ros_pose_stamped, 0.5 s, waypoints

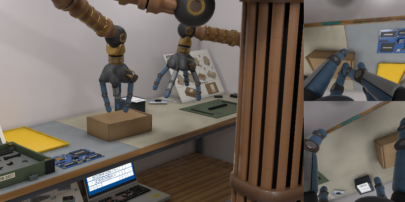R 637 -96 978, 11 8 -99, 80 58 14, 189, tips 0 -103 182, 137 0 166, 0 106 181, -139 0 164. L 537 262 974, 12 -8 -99, -82 56 -14, 0, tips 0 -29 160, 32 -5 189, -1 -37 190, -32 -4 190. Base. Camera -1044 1094 1412, 82 -52 -23, -53 -85 1
right_pose: {position: {x: 0.6365, y: -0.0955, z: 0.9780}, orientation: {x: 0.454, y: 0.888, z: 0.061, w: 0.033}}
right_gripper: {position: 0.1894}
right_thumb: {thumb_x: 0.0000, thumb_y: -0.1032, thumb_z: 0.1819}
right_index: {index_x: 0.1368, index_y: 0.0004, index_z: 0.1655}
right_middle: {middle_x: 0.0001, middle_y: 0.1058, middle_z: 0.1810}
right_ring: {ring_x: -0.1388, ring_y: -0.0003, ring_z: 0.1638}
left_pose: {position: {x: 0.5373, y: 0.2623, z: 0.9737}, orientation: {x: -0.466, y: 0.882, z: -0.062, w: 0.033}}
left_gripper: {position: 0.0000}
left_thumb: {thumb_x: 0.0000, thumb_y: -0.0285, thumb_z: 0.1597}
left_index: {index_x: 0.0317, index_y: -0.0053, index_z: 0.1894}
left_middle: {middle_x: -0.0009, middle_y: -0.0372, middle_z: 0.1905}
left_ring: {ring_x: -0.0322, ring_y: -0.0039, ring_z: 0.1900}
base: {forward: 0.0000, left: 0.0000, turn_left: 0.000}

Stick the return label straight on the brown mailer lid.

right_pose: {position: {x: 0.6535, y: -0.0954, z: 0.9836}, orientation: {x: 0.319, y: 0.942, z: 0.076, w: 0.073}}
right_gripper: {position: 0.1747}
right_thumb: {thumb_x: 0.0000, thumb_y: -0.0939, thumb_z: 0.1789}
right_index: {index_x: 0.1457, index_y: 0.0000, index_z: 0.1572}
right_middle: {middle_x: -0.0002, middle_y: 0.0972, middle_z: 0.1792}
right_ring: {ring_x: -0.1458, ring_y: -0.0003, ring_z: 0.1578}
left_pose: {position: {x: 0.5374, y: 0.2624, z: 0.9736}, orientation: {x: -0.466, y: 0.882, z: -0.063, w: 0.032}}
left_thumb: {thumb_x: 0.0000, thumb_y: -0.0300, thumb_z: 0.1584}
left_index: {index_x: 0.0325, index_y: -0.0059, index_z: 0.1900}
left_middle: {middle_x: -0.0010, middle_y: -0.0347, middle_z: 0.1893}
base: {forward: -0.0001, left: -0.0001, turn_left: 0.000}
